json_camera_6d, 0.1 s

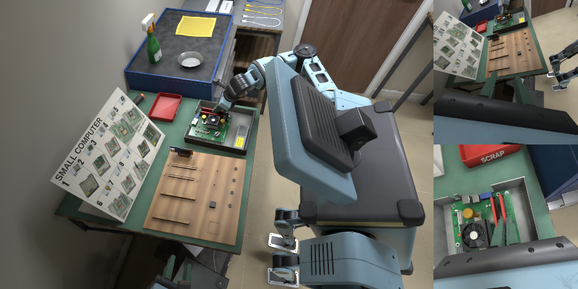R -6 -163 1171, -50 39 77, 26 -78 56, 5. L -92 297 604, 0 -32 95, 82 55 18, 36. Base. Camera 911, 0 -59 -81
{"right": {"position": [-0.006, -0.163, 1.171], "rotation": [-0.828, -0.482, -0.286, 0.261, -0.783, 0.564], "gripper": 0.005}, "left": {"position": [-0.092, 0.297, 0.604], "rotation": [0.575, -0.775, -0.262, 0.818, 0.547, 0.179], "gripper": 0.036}, "base": [0.000, 0.000, 0.000]}

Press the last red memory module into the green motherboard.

{"right": {"position": [-0.005, -0.155, 1.186], "rotation": [-0.843, -0.470, -0.261, 0.262, -0.782, 0.566], "gripper": 0.000}, "left": {"position": [-0.093, 0.296, 0.605], "rotation": [0.575, -0.775, -0.262, 0.818, 0.546, 0.178], "gripper": 0.036}, "base": [0.000, 0.000, 0.000]}
